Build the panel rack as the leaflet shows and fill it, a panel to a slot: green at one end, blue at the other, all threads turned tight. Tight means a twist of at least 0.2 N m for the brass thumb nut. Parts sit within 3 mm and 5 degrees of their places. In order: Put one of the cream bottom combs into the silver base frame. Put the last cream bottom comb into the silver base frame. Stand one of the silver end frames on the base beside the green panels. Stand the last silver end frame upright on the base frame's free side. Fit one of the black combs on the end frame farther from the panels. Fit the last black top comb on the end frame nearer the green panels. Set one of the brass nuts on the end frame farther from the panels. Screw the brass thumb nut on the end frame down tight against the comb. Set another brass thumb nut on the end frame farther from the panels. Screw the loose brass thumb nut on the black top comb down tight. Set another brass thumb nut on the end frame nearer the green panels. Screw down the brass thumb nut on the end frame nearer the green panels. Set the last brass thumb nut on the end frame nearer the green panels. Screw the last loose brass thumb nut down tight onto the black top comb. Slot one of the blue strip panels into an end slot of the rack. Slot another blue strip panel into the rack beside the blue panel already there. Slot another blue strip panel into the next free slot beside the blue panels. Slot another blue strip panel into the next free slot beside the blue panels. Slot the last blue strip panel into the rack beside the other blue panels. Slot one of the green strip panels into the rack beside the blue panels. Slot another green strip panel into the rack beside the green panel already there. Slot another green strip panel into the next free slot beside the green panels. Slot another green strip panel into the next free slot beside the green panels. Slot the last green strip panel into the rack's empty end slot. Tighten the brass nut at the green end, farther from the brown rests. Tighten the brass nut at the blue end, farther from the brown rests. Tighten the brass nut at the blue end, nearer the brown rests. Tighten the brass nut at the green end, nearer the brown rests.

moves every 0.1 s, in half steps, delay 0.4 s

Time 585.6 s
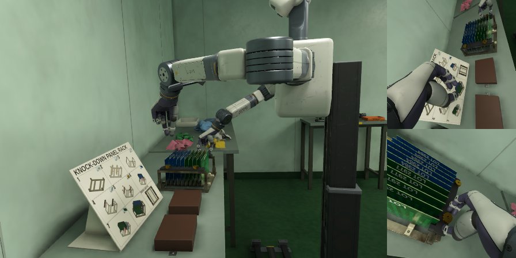C509 R513592638497599486404501527032t516523624i523571625m506569625r490541560l478541555e609512667 L479535487500600500542500409011t515466624i524440626m507440626r490460566l478461559e541486403

R503442507r500500502l500500501
R500436507
R476436508500496500500
R449446511500494500500
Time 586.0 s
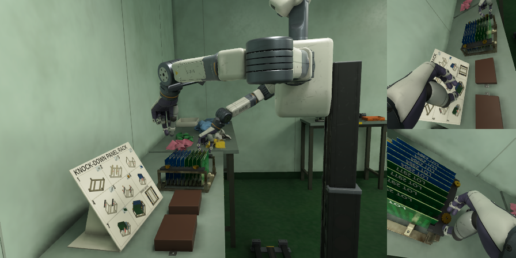C509 R513589638497599486404501527031t515523624i523570625m506569625r490540565l479539559e609510667 L479535487500600500542500409011t515466624i524440626m507440626r490460566l478461559e541486403

R418466514501488503500
R397486519501486503500
R388500518501486503500
R391510518501486503500
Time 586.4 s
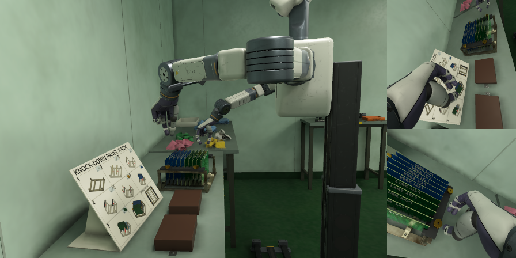C509 R510577640497599486403501526031t515524624i523570625m506570625r490540566l479539559e611505669 L479535487500600500542500409011t515466624i524440626m507440626r490460566l478461559e541486403

R412530515502488501500
R436548512502492501500
R467556506502496501500e461522479
R488550504
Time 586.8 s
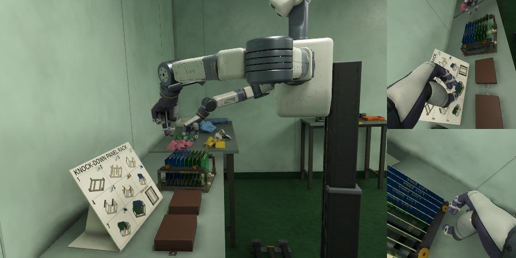C509 R490574643497599486401500517031t515524624i523570625m506570625r490540566l479539559e597509666 L479536487500600500542500409011t515466624i524440626m507440626r490460566l478461559e541486403

R499532502
hold
hold
hold
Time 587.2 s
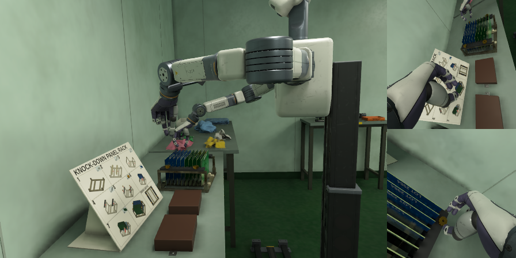C509 R479583645498599486401499511031t515524624i523570625m506570625r490540566l479539559e584514661 L479535487500600500542500409011t515466624i524440626m507440626r490460566l478461559e541486403

R501512498
R499524497499500502500
R499530497
R498528496
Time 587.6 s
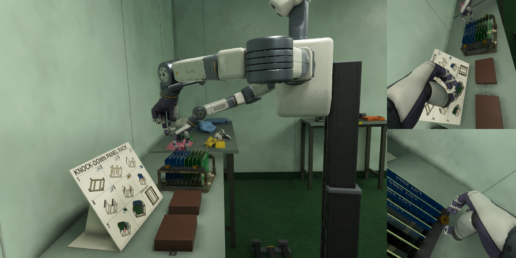C509 R479586645497599487401499511031t515524624i523570625m506570625r490540566l479539559e583515660 L479535487500600500542500409011t515466624i524440626m507440626r490460566l478461559e541486403

R499518497
hold
hold
R500500500t500504500i500495500m500495500
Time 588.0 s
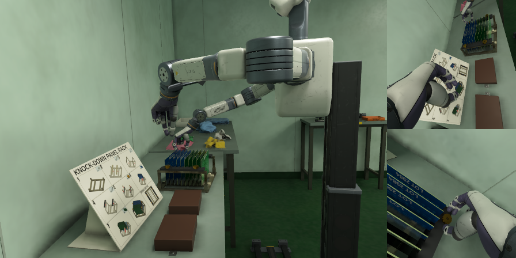C509 R479590645497599486401498511031t515524624i523570625m506570625r490540566l479539559e583517659 L479535487500600500542500409011t515466624i524440626m507440626r490460566l478461559e541486403

R499500497500498500500
Rt500504500i500495500m500495500
R499500497500500500500t500504500i500495500m500495500
Rt500499500i500499500m500497500
Rt501516495i499492497m500493497r500500498l500500499
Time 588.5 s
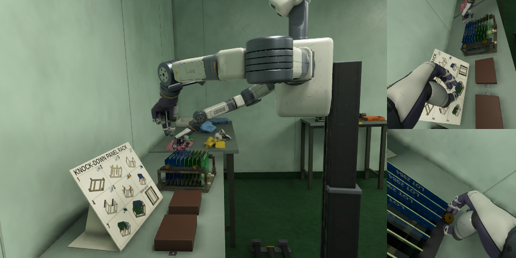C509 R479592644497599486401498511029t515525624i523569625m506569625r490540566l479539559e582518658 L479535487500600500542500409011t515466624i524440626m507440626r490460566l478461559e541486403

R501500498t504533487i498485494m499486493r500500497l501500497
Rt506543478i497479491m499480489r500500497
R500500500500502500500r500500497l501501497
R501498503500506500500i497478491m499479489r500500497
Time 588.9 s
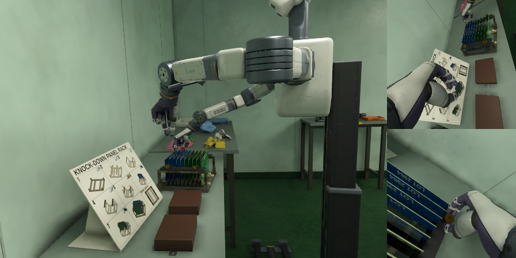C509 R479591644497599486401498511022t515527625i524565626m506564626r490540566l479539559e582518658 L479535487500600500542500409011t515466624i524440626m507440626r490460566l478461559e541486403

R501498506499512497500r500500497l500500498
R501498506499520497500m497478489r500500497l500500498
R501498503499528497500t506540480i493481493l500500498
R501498503499536494500t506538482i493483494m493481491r500501497l500501498
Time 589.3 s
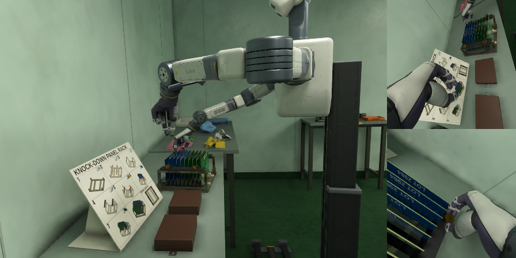C509 R479592644497599486401498511018t514531624i524563625m507564625r490540563l479539556e582518658 L479535487500600500542500409011t515466624i524440626m507440626r490460566l478461559e541486403

R502500501499540494500t508535484i494485494m494482492l500501498
R502500501499536494500t510531487i497485495m496483493
R499500502499522497500t511528489m499486494r499501499l500501499
Rt511527489i497485494m498487494
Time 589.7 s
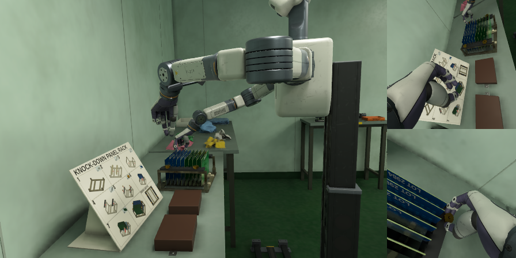C509 R479592645497599486403500524017t513530624i527561625m512564625r490540559l479540553e582519658 L479536487500600500542500409011t515466624i524440626m507440626r490460566l478461559e541486403

Rt511527490i496485495m499489495r500501499
R500500500500502500500t510527490i497486495r500502499
Rt507531487i497484494m500487494
R500500500t507533485i497483493
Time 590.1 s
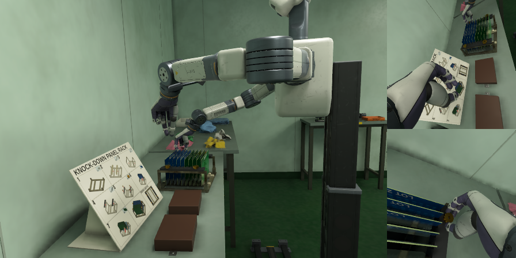C509 R479592645497599486411503545017t512531624i525563626m506562625r490541557l478541552e581521657 L479535487500600500542500409011t515466624i524440626m507440626r490460566l478461559e541486403

Rt507534485i496482493m500486494
R499500502501504498500t507535484i496481493m500485493
R499500502499512497500t507536483
R500500500499516497500m500484493
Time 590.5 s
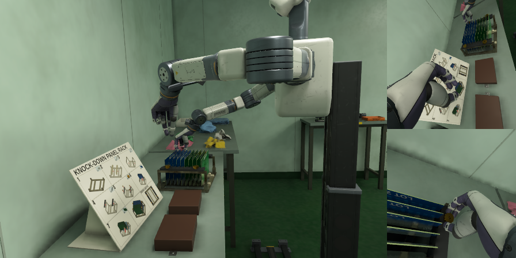C509 R479592645496599486411503546017t516530624i525563625m505562624r490543556l478542551e581521656 L479535487500600500542500409011t515466624i524440626m507440626r490460566l478461559e541486403

R500500500i497481492
hold
Rt508535484i497482493m500485493
Rt508534485
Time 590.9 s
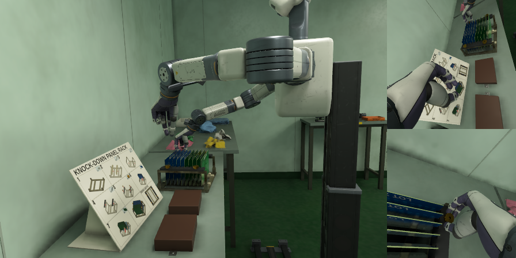C509 R479592645497599486413504550017t515530624i524563625m505562624r490543556l478542551e581521656 L479535487500600500542500409011t515466624i524440626m507440626r490460566l478461559e541486403

R500500500500502500500t508533485i497483493m500486493e498494503
R500500500498508499500
R501498503498514499500t508532486m500486494
R501498503499512497500
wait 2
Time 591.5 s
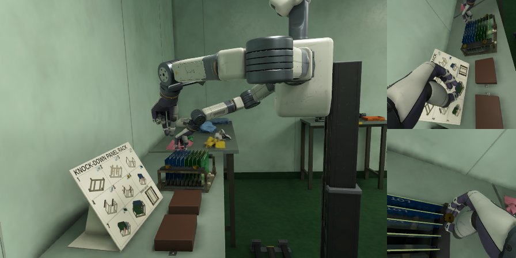C509 R479592645497599487415504553017t514530624i525562625m505562625r490543556l478542551e580521656 L479536487500600500542500409011t515466624i524440626m507440626r490460566l478461559e541486403

hold
R501500503500510500500
R501500503498516499500
R501500503499514497500t510532486
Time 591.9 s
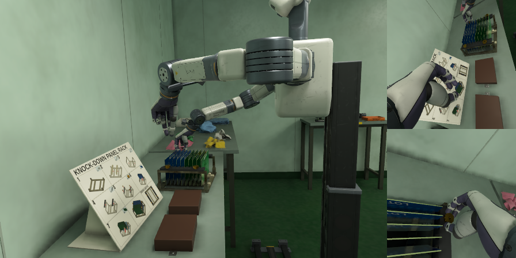C509 R479592645497599486419506558017t514530624i525562625m505563625r490543556l478542551e580522656 L479535487500600500542500409011t515466624i524440626m507440626r490460566l478461559e541486403

hold
hold
hold
R500500500499492502500
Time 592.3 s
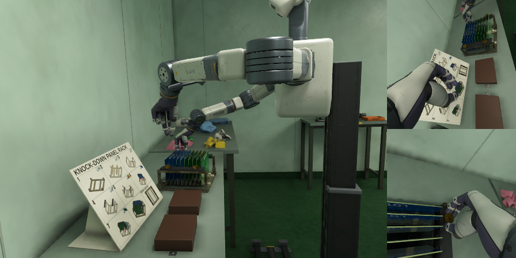C509 R479592645496599486422506562017t514530624i525562625m506563625r490543556l478542551e579522655 L479535487500600500542500409011t515466624i524440626m507440626r490460566l478461559e541486403

R499500497501482503500
R499500494501478503500
R499498494501480503500
hold
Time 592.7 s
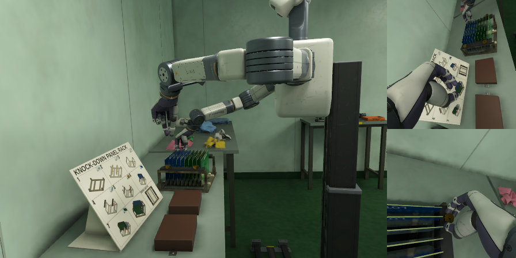C509 R479592645497599486423506564017t514530624i525562625m506563625r490543556l478542551e579522655 L479535487500600500542500409011t515466624i524440626m507440626r490460566l478461559e541486403

Ri495482493m500487494
hold
R499498497500500500500
Rt507534485
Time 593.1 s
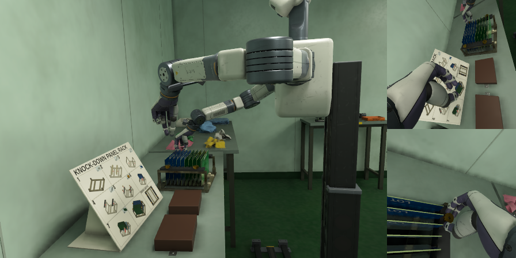C509 R479592644497599486415505553017t517530624i525563625m505562625r490543556l478542551e580522656 L479535487500600500542500409011t515466624i524440626m507440626r490460566l478461559e541486403

Rt503518494i499490497m500493497
R500500500500500500500t499500500i501500500m500499500
Rt500498500i500502500m500502500
Rt501496500i499504500m500504500
Rt500495500i499506500m500507500r500499502l500499501
Rt499495500i500506500m500506500r500500504l500499504
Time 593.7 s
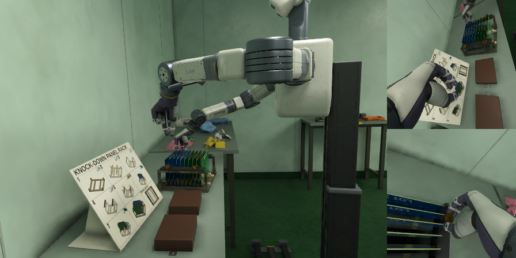C509 R479592644497599487414504551018t517530624i523563625m505562625r490543556l478542551e580521656 L479535487500600500542500409011t515466624i524440626m507440626r490460566l478461559e541486403

Rt499498500i500502500m501504500r500499503l500499503
Rt499500500r500498506l501499505
Rt499501500i500499500r500498505l500500503
R500496500r500499505l500500503
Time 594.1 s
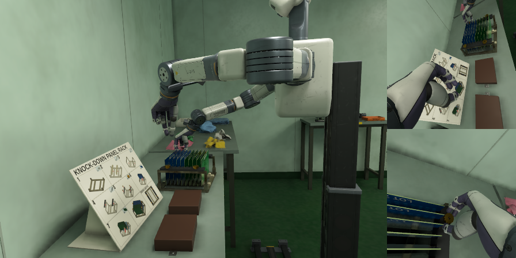C509 R479591644497599487414504551027t517525624i523568625m505566625r490543556l478541551e580521656 L479535487500600500542500409011t515466624i524440626m507440626r490460566l478461559e541486403

R501478503r500500502l500500502
R501456506r500500502
R503438507
R503430507
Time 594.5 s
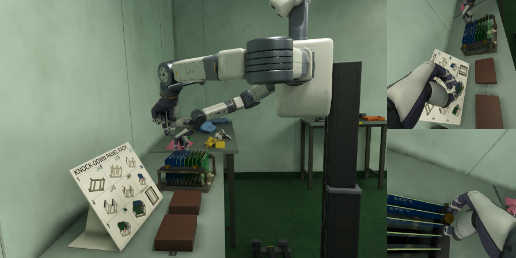C509 R479592644497599487414504551032t516523624i523570625m506570625r490540563l478540557e580521656 L479535487500600500542500409011t515466624i524440626m507440626r490460566l478461559e541486403

R501434503l501499501e504468515
R501446503
R500468500
hold
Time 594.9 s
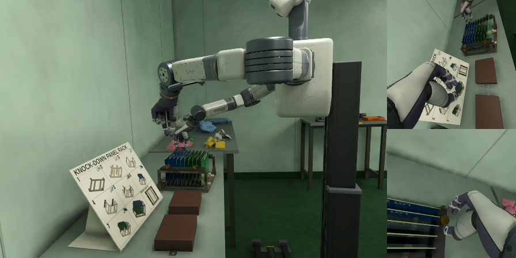C509 R479584645497599487414504551031t515524624i523570625m506570625r490540566l478540559e582519658 L479535487500600500542500409011t515466624i524440626m507440626r490460566l478461559e541486403

R500498500
hold
hold
B500499503
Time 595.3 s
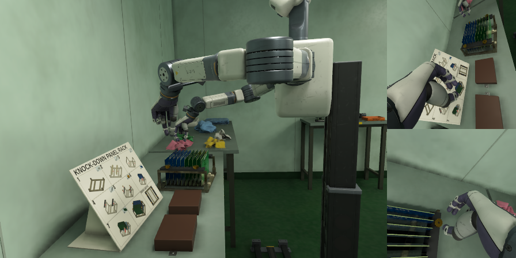C509 R479573645497599487414504551031t515524624i523570625m506570625r490540566l479539560e582514660 L479535487500600500542500409011t515466624i524440626m507440626r490460566l478461559e541486403

B500495511
B501490523
B503485535
R499502502 B503481546
B503476556
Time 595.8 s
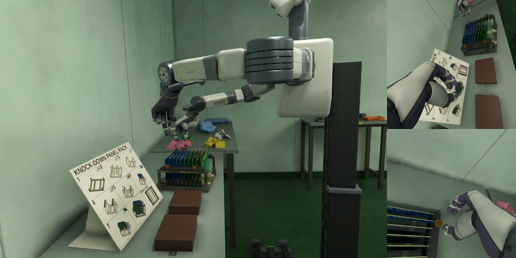C509 R479573645497599487414504551031t515524624i523570625m506570625r490540566l479539560e582514660 L479535487500600500542500409011t515466624i524440626m507440626r490460566l478461559e541486403

B502472563
B500469569
L502498501 B499468573
B498467575
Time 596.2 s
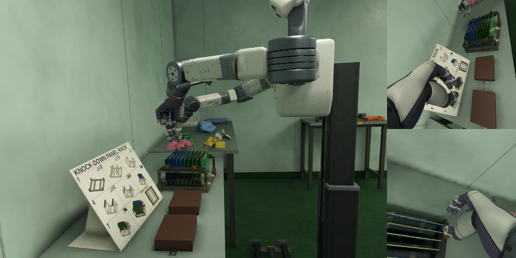C509 R468573637498599486409504542031t515524624i523570625m506570625r490540566l479539560e569514662 L484535480500600500551500414011t515466624i524440626m507440626r490460566l478461559e555486402

B496467575
B494468573
B492470569
B491473564
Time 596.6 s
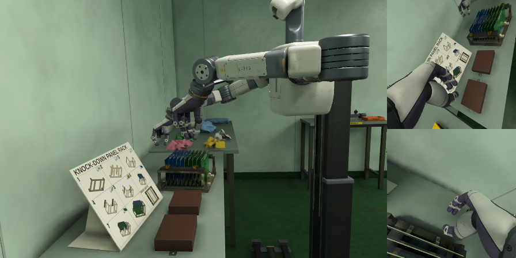C509 R451573617501599486403504522031t515524624i523570625m506570625r490540566l479539560e545514663 L500535467500600500568500426011t515466624i524440626m507440626r490460566l478461559e585486406

B492477556
B492482546
B493487535
B496491524
